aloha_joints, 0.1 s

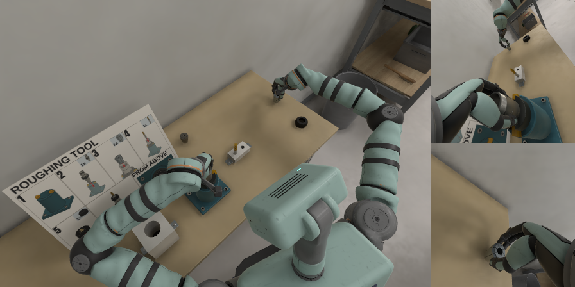R joints 119 75 -96 78 -115 67 -154, 715 -339 40, 0 -1 -100, 99 -17 0, 26, tips 13 20 105, 20 58 105, 5 58 105. L joints 105 71 -38 127 127 -105 79, 455 106 148, 0 0 -100, -78 62 0, 32, tips 13 -16 105, 21 -60 105, 5 -61 106. Torso joints 93. Camera 133 205 816, 51 -21 -83, -43 -90 -3
[1.828, 1.246, -0.665, 2.220, 2.223, -1.835, 1.374, 0.39, 0.013, -0.016, 0.105, 0.021, -0.060, 0.105, 0.005, -0.061, 0.106, 2.073, 1.311, -1.669, 1.367, -2.002, 1.177, -2.695, 0.32, 0.013, 0.020, 0.105, 0.020, 0.058, 0.105, 0.005, 0.058, 0.105, 0.093]

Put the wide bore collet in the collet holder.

[1.734, 1.143, -0.519, 2.213, 2.266, -2.021, 1.476, 0.21, 0.016, -0.051, 0.091, 0.017, -0.042, 0.099, 0.004, -0.043, 0.098, 2.074, 1.312, -1.669, 1.370, -2.002, 1.178, -2.695, 0.13, 0.014, 0.031, 0.102, 0.019, 0.051, 0.104, 0.005, 0.053, 0.104, 0.093]
